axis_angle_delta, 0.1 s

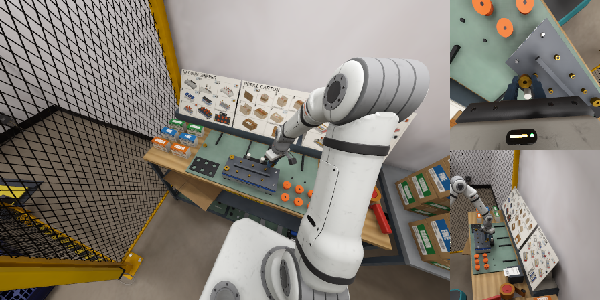R 482 161 912, 0 1 -100, -83 56 0, 27. Base. Camera -10 185 1573, 55 28 -79, 46 -89 0

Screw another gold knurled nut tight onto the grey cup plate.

position: 0.2 -2.5 -0.4; rotation: -0.07 0.00 1.00 8.2; gripper: 0.1
base: 0.0 0.0 0.0
